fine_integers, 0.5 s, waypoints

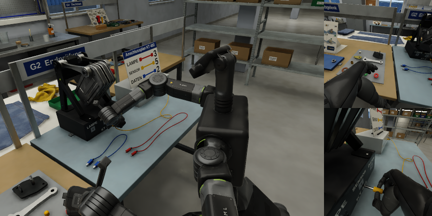R 604 -145 44, 48 -15 -87, -31 -95 0, 2, tips 18 34 106, 18 58 108, 6 45 63, -10 43 56, -22 42 51. L 380 371 171, 11 -63 -76, -98 -17 0, 96, tips 15 12 123, 21 -106 124, 4 -106 125, -13 -107 122, -28 -104 102. Base. Camera 20 753 757, 27 -82 -50, -95 -31 0
60437,-14465,4443,29245,-4591,7847,228,1760,3389,10614,1832,5765,10805,648,4469,6276,-994,4336,5577,-2168,4161,5095,38030,37075,17052,19887,-16696,7262,9600,1507,1200,12308,2110,-10568,12423,397,-10622,12529,-1255,-10690,12154,-2816,-10439,10221,0,0,0

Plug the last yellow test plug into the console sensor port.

60512,-14766,4535,29218,-4832,7526,0,1776,3687,10420,1892,5288,10577,649,4476,6277,-1007,4364,5556,-2098,4074,5165,37956,37012,17101,19908,-16715,7295,9600,1504,1195,12310,2112,-10562,12425,394,-10616,12531,-1257,-10691,12154,-2816,-10437,10222,-9,-24,-2
